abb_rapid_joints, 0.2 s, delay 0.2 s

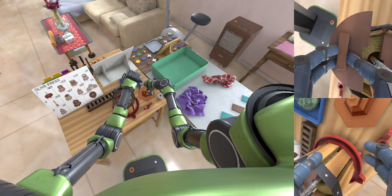R joints 7 11 79 62 -59 105, 639 -153 943, 30 33 -90, -59 -67 -45, 67, tips 0 -43 145, 12 42 147, -12 42 147. L joints -31 29 72 -32 -96 -141, 548 10 1008, -35 24 -91, 90 37 -25, 8, tips 0 12 144, 12 -14 146, -12 -13 146. Torso joints 767. Base. Camera 100 -20 1757, 49 -14 -86, -28 -96 0
T_ROB_R: MoveAbsJ [6.7,11.0,79.3,61.9,-58.7,105.5], vmax, fine, tool0;
T_ROB_R: g_MoveTo 67.3;
T_ROB_R: Set_thumb [0.0,-42.7,145.1];
T_ROB_R: Set_index [11.5,41.6,146.9];
T_ROB_R: Set_middle [-11.5,41.8,146.7];
T_ROB_L: MoveAbsJ [-31.1,29.1,72.1,-31.5,-96.5,-141.3], vmax, fine, tool0;
T_ROB_L: g_MoveTo 8.1;
T_ROB_L: Set_thumb [0.0,11.6,144.3];
T_ROB_L: Set_index [11.5,-13.8,146.3];
T_ROB_L: Set_middle [-11.5,-13.3,146.0];
Set_torso [767.1];
Set_base [0.0,0.0,0.0];

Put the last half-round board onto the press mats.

T_ROB_R: MoveAbsJ [6.7,11.0,79.5,62.0,-58.7,105.5], vmax, fine, tool0;
T_ROB_R: g_MoveTo 67.4;
T_ROB_R: Set_thumb [0.0,-42.2,145.4];
T_ROB_R: Set_index [11.5,41.1,146.9];
T_ROB_R: Set_middle [-11.5,42.2,146.7];
T_ROB_L: MoveAbsJ [-31.1,35.0,60.5,-30.8,-90.2,-139.7], vmax, fine, tool0;
T_ROB_L: g_MoveTo 0.0;
T_ROB_L: Set_thumb [0.0,-6.6,134.7];
T_ROB_L: Set_index [11.5,3.1,139.3];
T_ROB_L: Set_middle [-11.5,2.2,139.6];
Set_base [0.0,-0.1,0.0];
